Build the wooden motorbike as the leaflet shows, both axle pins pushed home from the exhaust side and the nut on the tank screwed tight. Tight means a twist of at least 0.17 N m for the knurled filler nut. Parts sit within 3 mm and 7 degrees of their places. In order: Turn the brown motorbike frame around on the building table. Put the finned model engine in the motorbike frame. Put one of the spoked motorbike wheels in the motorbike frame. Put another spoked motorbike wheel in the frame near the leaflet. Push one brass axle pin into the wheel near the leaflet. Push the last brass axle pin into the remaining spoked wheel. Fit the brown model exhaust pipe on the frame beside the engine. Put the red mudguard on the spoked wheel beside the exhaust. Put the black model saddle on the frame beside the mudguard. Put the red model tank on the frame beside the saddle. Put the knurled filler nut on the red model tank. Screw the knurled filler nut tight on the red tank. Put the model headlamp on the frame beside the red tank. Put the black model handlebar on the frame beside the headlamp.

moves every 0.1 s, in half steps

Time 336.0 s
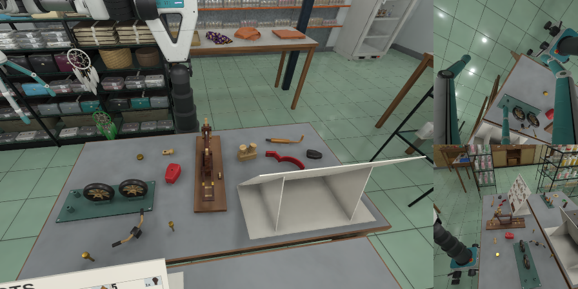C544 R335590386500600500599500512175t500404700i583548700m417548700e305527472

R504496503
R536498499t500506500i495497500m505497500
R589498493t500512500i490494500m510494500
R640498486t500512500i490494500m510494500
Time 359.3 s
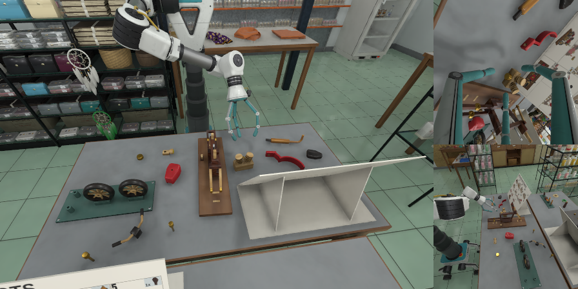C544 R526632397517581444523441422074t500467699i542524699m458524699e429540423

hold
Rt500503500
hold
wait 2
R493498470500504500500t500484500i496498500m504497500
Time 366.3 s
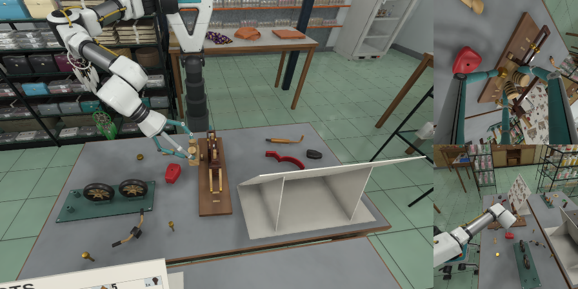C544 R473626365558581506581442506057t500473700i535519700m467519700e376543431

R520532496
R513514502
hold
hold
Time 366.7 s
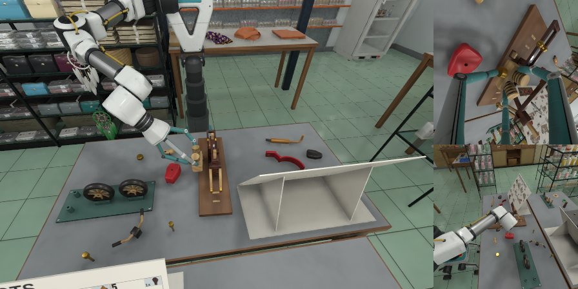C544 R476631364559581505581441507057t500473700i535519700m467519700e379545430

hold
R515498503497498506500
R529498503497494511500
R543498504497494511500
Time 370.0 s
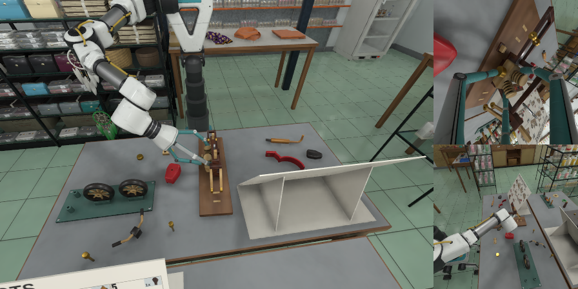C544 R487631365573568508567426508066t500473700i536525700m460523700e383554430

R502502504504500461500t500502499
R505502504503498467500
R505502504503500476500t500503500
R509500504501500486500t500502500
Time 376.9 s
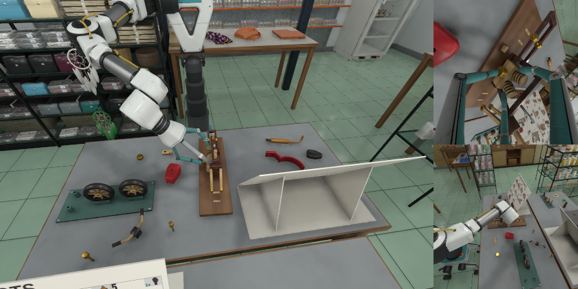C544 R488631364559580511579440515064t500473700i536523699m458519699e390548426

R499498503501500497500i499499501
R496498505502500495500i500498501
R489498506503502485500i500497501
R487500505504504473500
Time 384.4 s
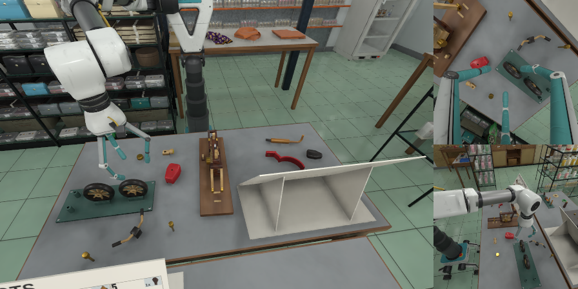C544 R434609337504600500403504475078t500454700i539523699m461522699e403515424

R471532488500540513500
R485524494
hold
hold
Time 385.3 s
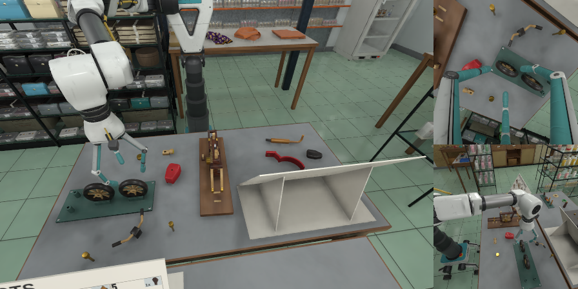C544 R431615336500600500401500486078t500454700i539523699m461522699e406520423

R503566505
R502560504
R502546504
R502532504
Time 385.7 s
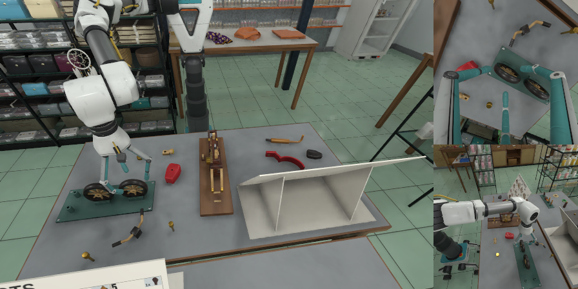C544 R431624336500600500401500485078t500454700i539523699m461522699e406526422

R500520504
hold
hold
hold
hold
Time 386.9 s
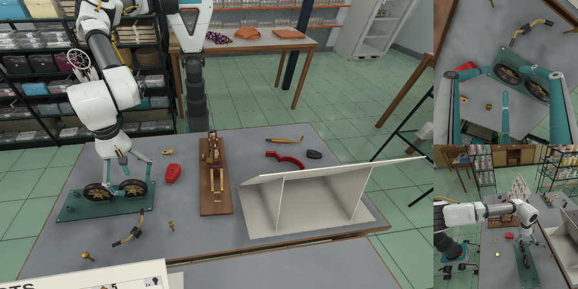C544 R431627336500600500401500485070t500454700i534520700m466519700e407528422

Ri489494502m511494502
Ri489493501m511494501
Ri487492499m513493499
Ri486492499m514492499
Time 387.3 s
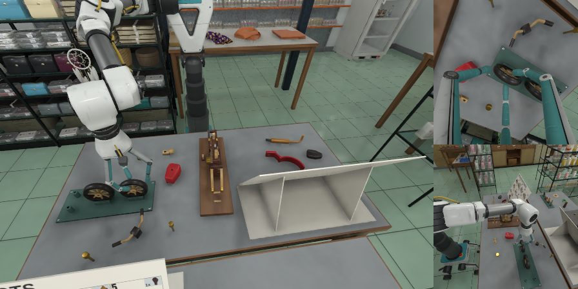C544 R431627336500600500401500485046t500454700i518510701m481511701e407528422

Ri489494499m512493499
Rm507496499
Ri490496498m510495498
Ri486496496m515494496
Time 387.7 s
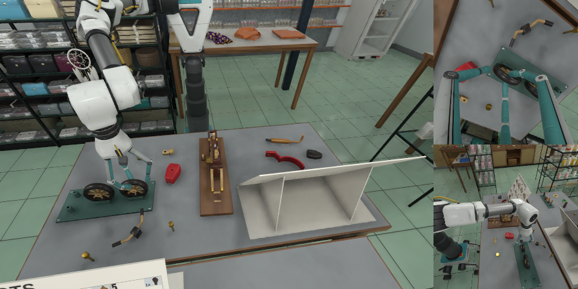C544 R431627336500600500401500485038t500454700i514506701m486506701e407528422

Ri482495494m519494494
Ri479496493m522495493
Ri477498493m523498493
Ri475501492m524500492
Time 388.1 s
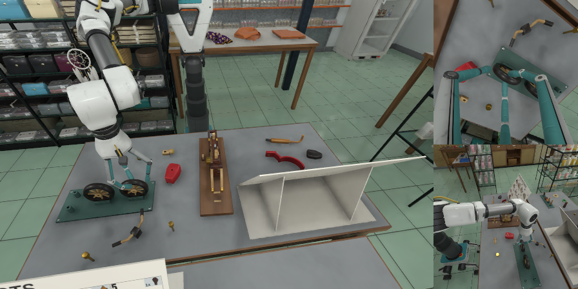C544 R431627336500600500401500485037t500454700i514505701m487505701e407528422

R502486504
R502466504
R504448512500498500500e492470502
R508442527
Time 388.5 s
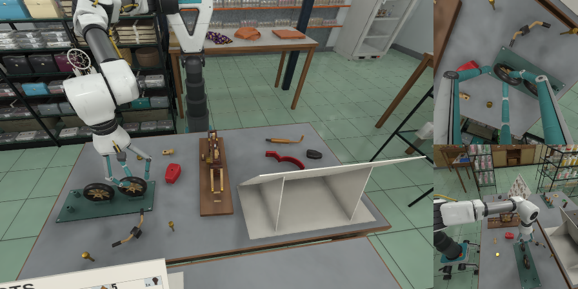C544 R431623336500600500401500485038t500454700i513507701m486507701e406525422

R517450557500496500500
R525468593500494500500
R536478621502488499500e403440532
R546480644502478499500e409446533
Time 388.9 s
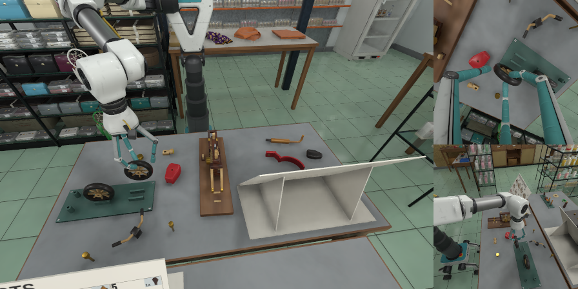C544 R436617351499600499402499480038t500454700i513507701m486507701e394513426

R555480652502468499500e425450534
R563478655502456499500e444452530
R570478655502444499500e461458525
R579478650502430499500e478466519
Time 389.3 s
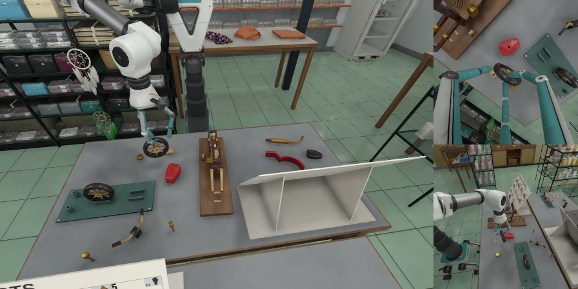C544 R446614376500600499410500456038t500454700i513507701m486507701e383504431

R586476642503418501500e497472511
R596474632503404501500e517476502
R607472615503396501500
R621470594502390499500
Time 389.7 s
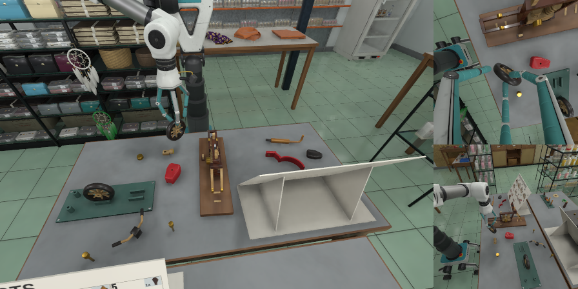C544 R462610397500600499447499416038t500454700i513507701m486507701e385499432

R633468565502390499500
R643468529502400499500e604504473
R643470500502418499500
R626480477500446500500
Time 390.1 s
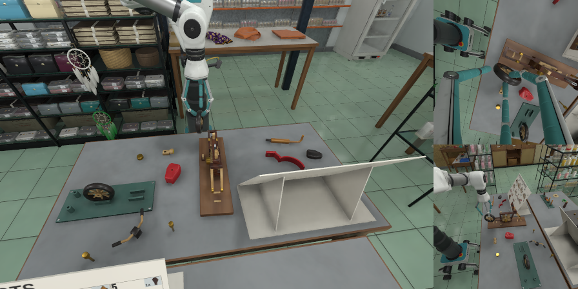C544 R485605401500600500499500400038t500454700i513508701m486507701e401499428

R597496468500470500500
R556516470
R525528480
R506524490499498498500
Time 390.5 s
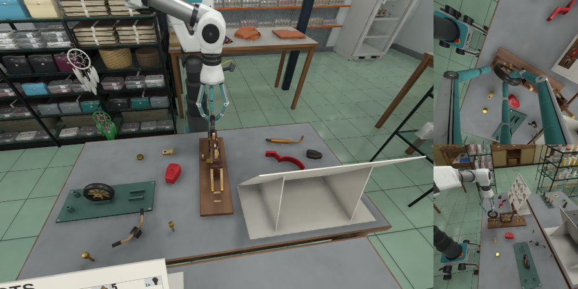C544 R494608396500600500507501400038t500454700i513508701m486507701e413504425

hold
hold
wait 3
R503498501
hold
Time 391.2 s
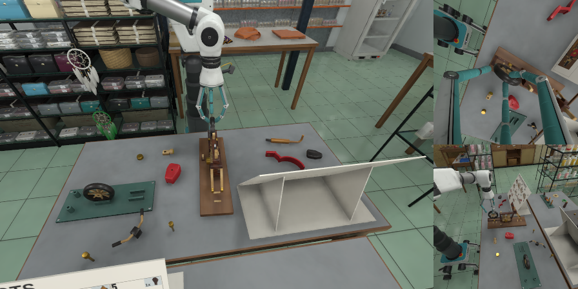C544 R494609396500600500508500400038t500454700i513508701m486507701e412505425

R503498501
hold
R501498502
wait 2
R502512504499496503500
R504526503499492503500
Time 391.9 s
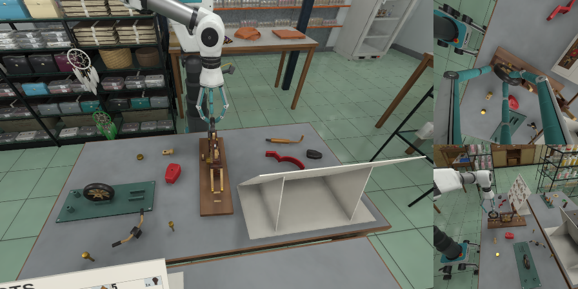C544 R494609395500600500509500400038t500454700i513508701m486507701e413505425

R504540503e517522493
R504544503
R501544502
R502542504500500500500
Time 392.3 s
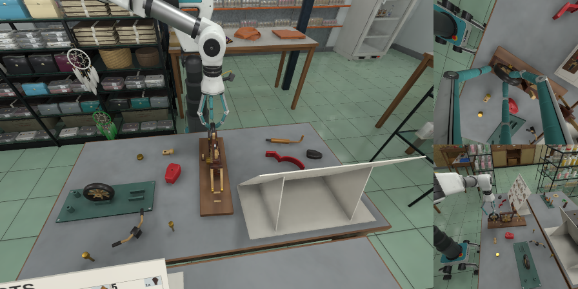C544 R495615396499600500512500401038t500454700i513508701m486507701e415509424

R502540504
R501536502
R501528502
R501522502
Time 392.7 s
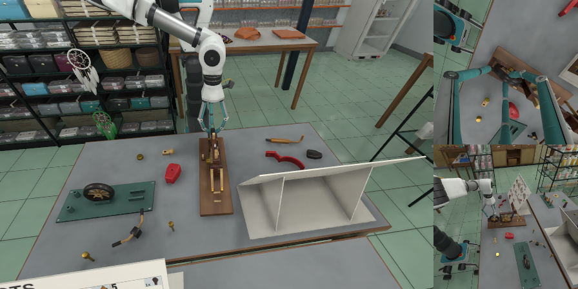C544 R495623396499600500512500401038t500454700i513508701m486507701e416513423

R502512504
hold
hold
hold
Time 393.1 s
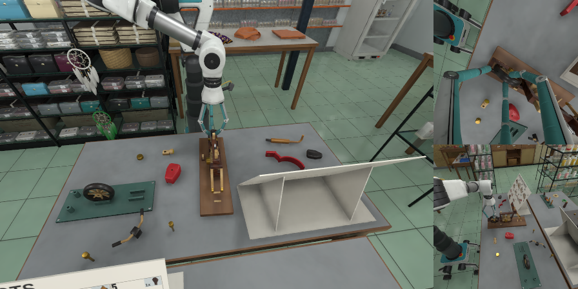C544 R495624396499600500512500401038t500454700i513508701m486507701e416514423

hold
R501500502i507504500m493504500
Ri510506500m489506500
Ri512506500m488506500
Ri506503500m494503500
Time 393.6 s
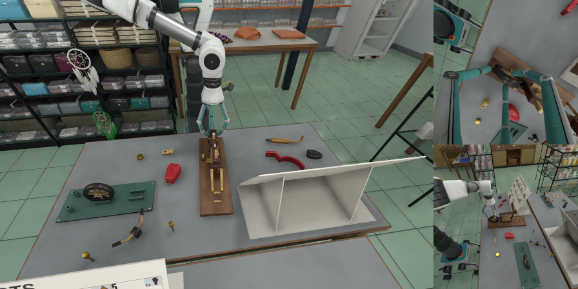C544 R495625396499600500512500401052t500454700i522513701m477512701e416514423

Ri498499499m503499499
Ri495497499m506498499
hold
hold
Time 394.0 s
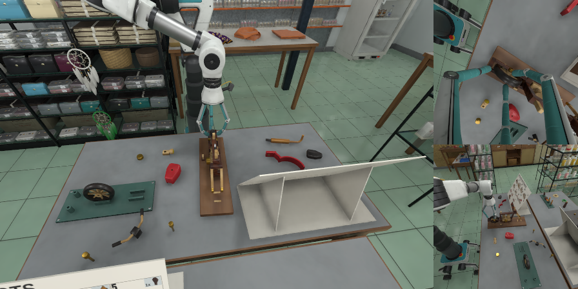C544 R495625396499600500512500401049t500454700i520512700m480512700e416514423

hold
R501478502t500510500i511506500m489506500
R498460501e496476505
R483448498
R459450495
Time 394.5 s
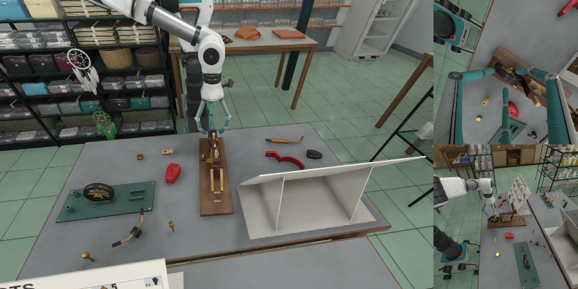C544 R494620395499600500512500401057t500464700i530517700m470517700e415511424

R421460488
R388468483e398480514
R366478479e383486520
R356484478e382490525
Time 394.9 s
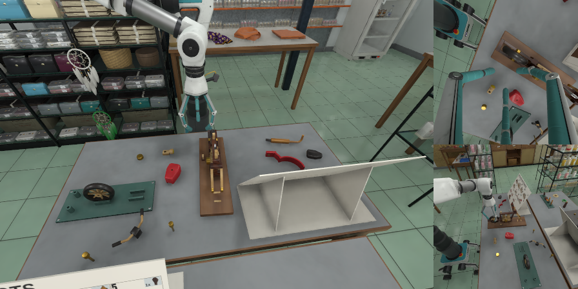C544 R478614393499600500512500401058t500464700i530517700m470517700e400506426

R354490479e385494531
R363492478
R404496486
R450498495
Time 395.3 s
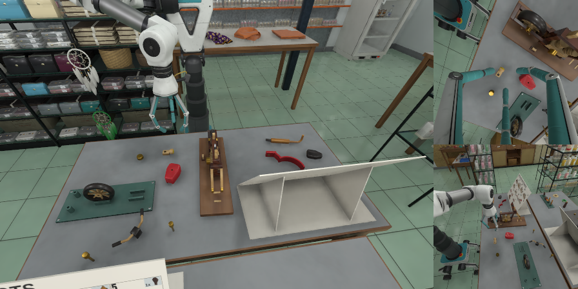C544 R457613389500600500512500401058t500464700i530517700m469517700e382506431

R487498500
hold
hold
hold
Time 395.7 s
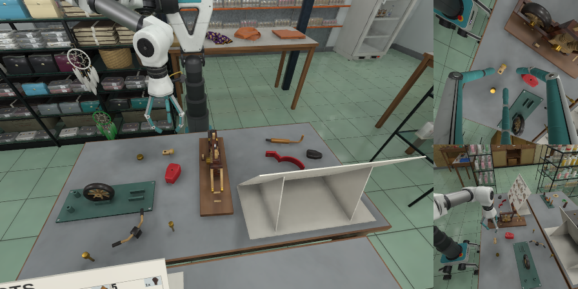C544 R453613389499600500512500401058t500464700i530517700m469517700e380506432

B501500500
B507497500
B519493500
B532487500
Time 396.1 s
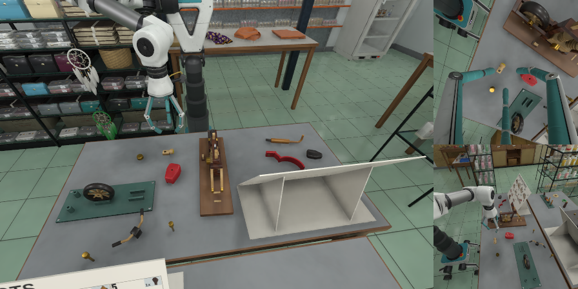C544 R453613387499600500512500401058t500464700i530517700m469517700e380506428

B544482501
B553478501
B559476501
B560476500
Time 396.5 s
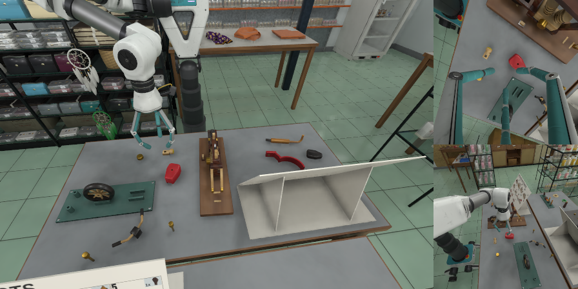C544 R448613367499600500512500401058t500464700i530517700m469517700e374506407

B557478500
B550481500
B541484501
B529489501
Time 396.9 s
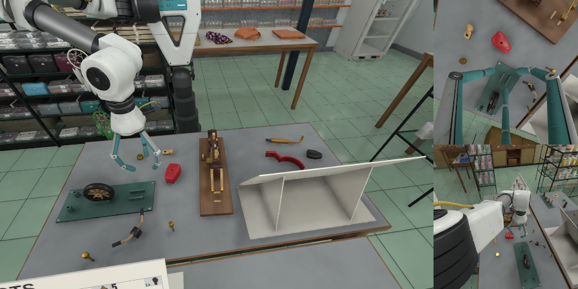C544 R442614342499600500512500401058t500464700i530517700m469517700e370506385

B515494500
hold
hold
hold
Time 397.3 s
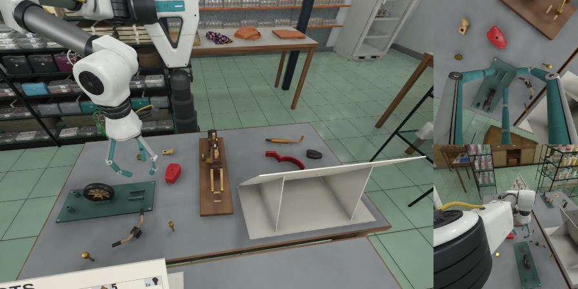C544 R442613339499600500512500401058t500464700i530517700m469517700e369506381

hold
hold
hold
hold
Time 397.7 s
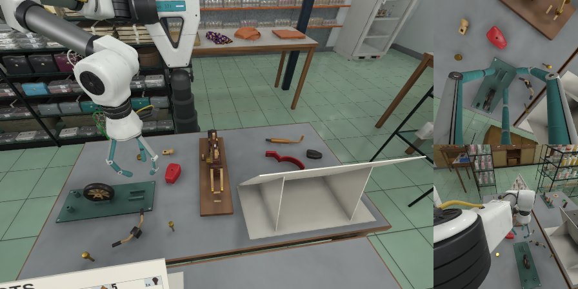C544 R442613338499600500512500401058t500464700i530517700m469517700e369506381

hold
hold
R466486496500468500500
R433474491500434500500
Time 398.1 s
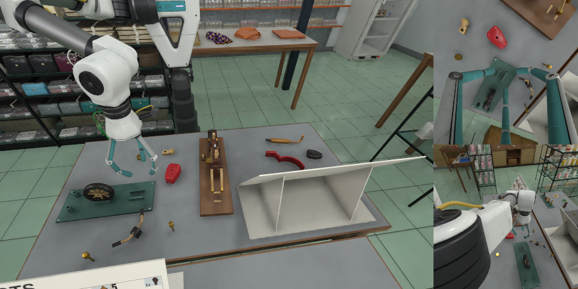C544 R441613338499600500515500401058t500464700i530517700m469517700e368506381

R408472486500406500500e423506535
R405478488502394499500e426510535
R411486487502392499500e436514532
R415490487500390500500e440516532
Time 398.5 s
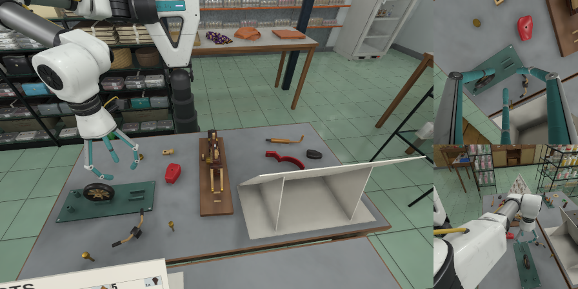C544 R425610335500600500565500424058t500464700i530517700m469517700e355507387

R415492487500390500500e443516533
R416492488500390500500
R411494487500390500500
R411498487500396500500
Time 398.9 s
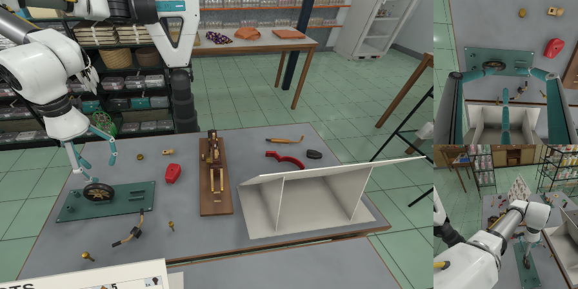C544 R411609333501600500597500477058t500464700i530517700m469517700e346510393

R428516489498422501500e463520524
R451532494499452503500
R479532500
R494518501
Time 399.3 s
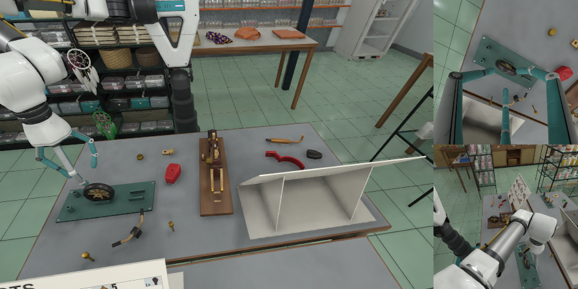C544 R401612331500600500599500512058t500464700i530517700m469517700e341513396

hold
hold
hold
R502524504500498500500
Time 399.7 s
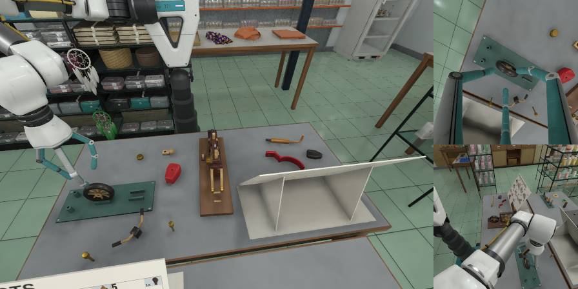C544 R401614331500600500599500513058t500464700i530517700m469517700e341513396

R500550504500496500500
R498566505
R499560503
R501546502499498498500
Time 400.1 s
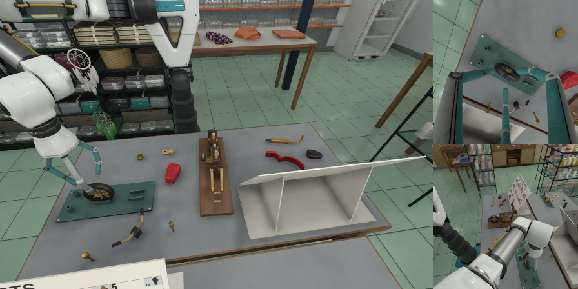C544 R400621331500600501599500515058t500464700i530517700m469517700e342517394

R502532504
R502518504
R501506502498500501500
hold
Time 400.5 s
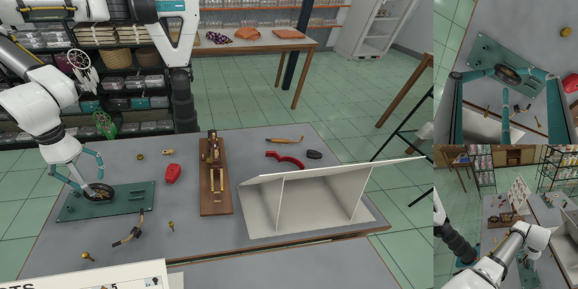C544 R400627331500600500599500516058t500464700i530517700m469517700e342520394

hold
R502498504
hold
hold
Ri489494500m511494500
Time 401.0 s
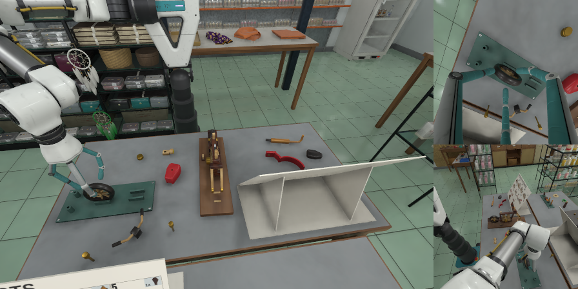C544 R400627331500600500599500516058t500464700i530517700m469517700e342520394

Ri489494501m511494501
Ri489494501m511494501
Ri488493499m512493499
Ri490494499m510494499
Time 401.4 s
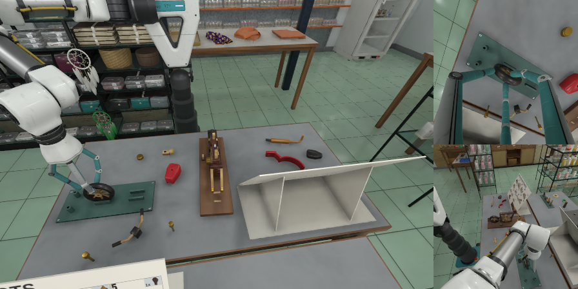C544 R400627331500600500599500516036t500464700i516509701m484509701e342520394

Rm507496499
Ri490496498m511496498
Ri485495497m515495496
Ri481495495m519495494
